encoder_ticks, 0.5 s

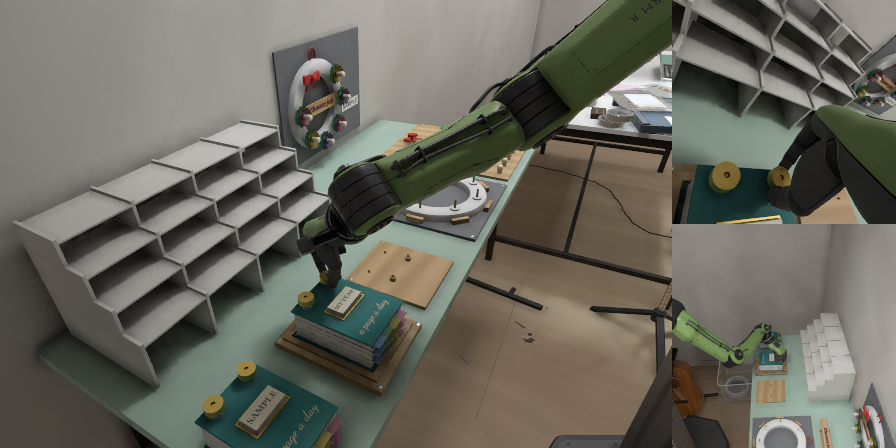R joints 5 39 76 -93 96, 371 -555 80, -7 -3 -100, -26 -97 5, 9, tips 15 29 124, 15 63 126, 6 44 66, -10 42 57. Torso joints 846. Base. Camera 719 -131 518, -56 -64 -53, -73 68 -5
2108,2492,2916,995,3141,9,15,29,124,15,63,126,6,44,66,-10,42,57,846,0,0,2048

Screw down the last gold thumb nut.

2361,2439,2562,841,3587,0,16,41,121,17,48,121,6,45,63,-10,42,56,846,0,0,2048
